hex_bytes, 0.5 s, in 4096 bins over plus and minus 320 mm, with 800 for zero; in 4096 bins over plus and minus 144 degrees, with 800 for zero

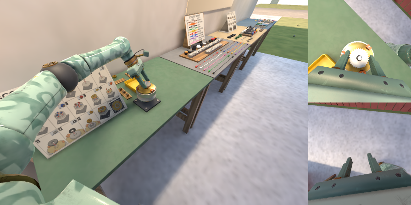R 532 339 35, 40 91 -14, -36 2 -93, 46. L -46 369 538, 49 87 -9, -19 0 -98, 57. Base. Camera 521, 0 70 72, 100 0 0

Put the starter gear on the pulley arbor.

8008008008008008009477F380081F80080080057A800800800
